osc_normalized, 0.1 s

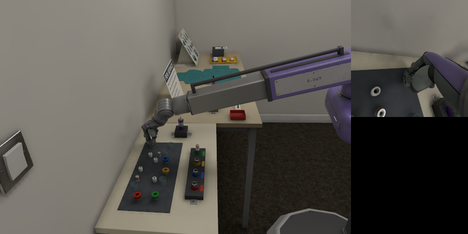R 864 94 23, 0 0 -100, 85 -52 0, 5, tips 15 36 122, 24 55 121, 6 58 123, -8 29 71, -16 30 62. Base. Camera 423 1030 671, 28 -84 -46, -96 -29 -6

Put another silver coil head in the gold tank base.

[0.000, 0.000, 0.000, 0.000, 0.000, 0.000, 1.00, 0.000, 0.000, 0.000, 0.000, 0.000, 0.000, 0.000, 0.000, 0.000, 0.001, -0.004, -0.014, -0.003, 0.000, -0.015, 0.000, 0.000, 0.000]
